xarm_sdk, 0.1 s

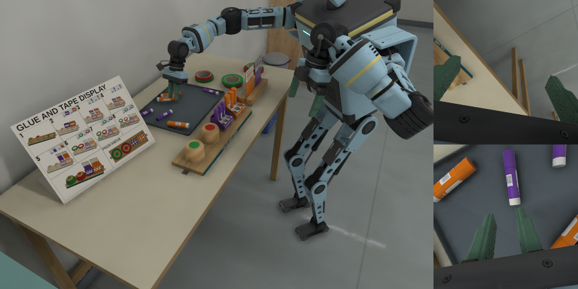R 702 -204 88, 26 24 -93, 57 -82 -5, 26. L 394 341 306, 20 1 -98, 0 100 1, 110. Base. Camera 893 1046 833, -23 -74 -64, -95 32 -3
right.set_servo_cartesian([702.2, -203.6, 88.3, -177.1, -20.7, 33.7])
right.set_gripper_position(204)
left.set_servo_cartesian([394.3, 341.0, 306.4, 179.4, 11.4, 179.8])
left.set_gripper_position(850)
base.move(0.0, 0.0, 0.0)

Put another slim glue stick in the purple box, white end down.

right.set_servo_cartesian([709.8, -204.6, 67.0, -179.6, -19.4, 30.8])
left.set_servo_cartesian([394.1, 340.7, 306.8, 179.5, 11.4, 179.8])
base.move(0.0, 0.1, 0.0)
